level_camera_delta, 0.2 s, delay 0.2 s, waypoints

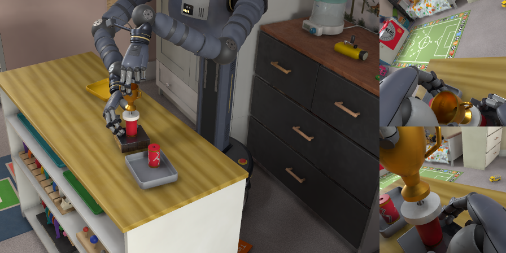R -171 909 1420, 53 68 -51, -63 -9 -77, 52, tips 17 14 124, 24 81 125, 7 82 125, -10 40 66, -22 39 60. L -157 750 1408, 0 100 0, 20 0 98, 46, tips 16 -18 124, 24 -79 125, 6 -79 125, -10 -43 56, -22 -42 51. Camera 960, 2 53 85, 100 -4 0

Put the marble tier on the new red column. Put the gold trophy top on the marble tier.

R500511500502500500502t496497500i500501500m497497501r500500500l500500499 L500502496500500500486t502478495i499512499m500510498r500500499l501501501
